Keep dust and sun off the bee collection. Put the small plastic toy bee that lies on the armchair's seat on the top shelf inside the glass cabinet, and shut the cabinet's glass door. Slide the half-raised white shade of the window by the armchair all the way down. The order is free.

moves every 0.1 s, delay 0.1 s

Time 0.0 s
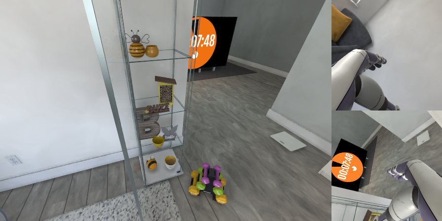C533 R578499308465507594590530531096t515488623i521606624m504606625r487607622l472604602e624535213 L362517300471505596596503529096t515512623i521394624m504394625r487393622l472396602e395598272 E481533

hold
E508497
E527491
E556481
E589470
E619460
E643452
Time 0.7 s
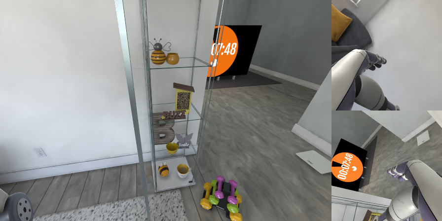C530 R591501292483507598594530514096t515488623i521606624m504606625r487607622l472604602e620536191 L378519323489505599599503511096t515512623i521394624m504394625r487393622l472396602e405600290 E492530

E659447
E667445
E663446
E650450
E629456
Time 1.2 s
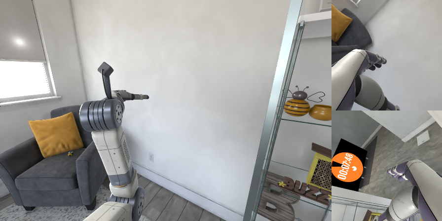C515 R610507206558507581576530442096t515488623i521606624m504606625r487607622l472604602e557543115 L483525380563505577577503437096t515512623i521394624m504394625r487393622l472396602e478606338 E537515

E601466
E566478
hold
hold
hold
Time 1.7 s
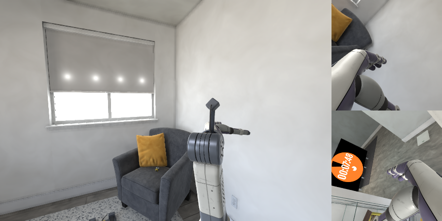C505 R585511153591507541537530412096t515488623i521606624m504606625r487607622l472604602e494547101 L562529368593505535535503407096t515512623i521394624m504394625r487393622l472396602e536610334 E567505

hold
hold
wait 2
B500502501
B500506502
B500512505
